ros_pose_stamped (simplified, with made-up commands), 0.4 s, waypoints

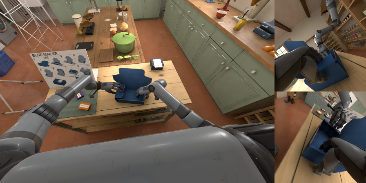R 471 -105 798, 1 1 -100, 34 94 2, 53, tips 17 13 124, 27 83 125, 6 81 124, -16 81 121. L 517 91 856, -8 -62 -78, 9 77 -63, 48, tips 17 -14 123, 26 -78 124, 6 -79 125, -15 -79 121. Head -8 59. Camera 114 -10 1494, 51 -7 -85, -14 -99 0
right_pose: {position: {x: 0.4709, y: -0.1051, z: 0.7981}, orientation: {x: 0.172, y: 0.985, z: 0.008, w: 0.003}}
right_gripper: {position: 0.0528}
right_thumb: {thumb_x: 0.0171, thumb_y: 0.0126, thumb_z: 0.1239}
right_index: {index_x: 0.0269, index_y: 0.0830, index_z: 0.1245}
right_middle: {middle_x: 0.0056, middle_y: 0.0808, middle_z: 0.1243}
right_ring: {ring_x: -0.0156, ring_y: 0.0810, ring_z: 0.1211}
left_pose: {position: {x: 0.5165, y: 0.0910, z: 0.8564}, orientation: {x: -0.056, y: -0.942, z: 0.331, w: 0.024}}
left_gripper: {position: 0.0479}
left_thumb: {thumb_x: 0.0167, thumb_y: -0.0140, thumb_z: 0.1235}
left_index: {index_x: 0.0264, index_y: -0.0779, index_z: 0.1244}
left_middle: {middle_x: 0.0056, middle_y: -0.0791, middle_z: 0.1248}
left_ring: {ring_x: -0.0155, ring_y: -0.0790, ring_z: 0.1210}
head: {pan: -0.140, tilt: 1.027}

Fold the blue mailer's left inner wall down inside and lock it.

right_pose: {position: {x: 0.4703, y: -0.1063, z: 0.7879}, orientation: {x: 0.174, y: 0.985, z: -0.005, w: -0.003}}
right_gripper: {position: 0.0573}
right_thumb: {thumb_x: 0.0172, thumb_y: 0.0125, thumb_z: 0.1239}
right_index: {index_x: 0.0267, index_y: 0.0868, index_z: 0.1246}
right_middle: {middle_x: 0.0056, middle_y: 0.0864, middle_z: 0.1264}
right_ring: {ring_x: -0.0159, ring_y: 0.0816, ring_z: 0.1215}
left_pose: {position: {x: 0.5135, y: 0.0745, z: 0.8506}, orientation: {x: -0.059, y: -0.981, z: 0.184, w: 0.011}}
left_gripper: {position: 0.0461}
left_thumb: {thumb_x: 0.0173, thumb_y: -0.0158, thumb_z: 0.1235}
left_index: {index_x: 0.0264, index_y: -0.0777, index_z: 0.1243}
left_middle: {middle_x: 0.0056, middle_y: -0.0792, middle_z: 0.1257}
left_ring: {ring_x: -0.0158, ring_y: -0.0791, ring_z: 0.1210}
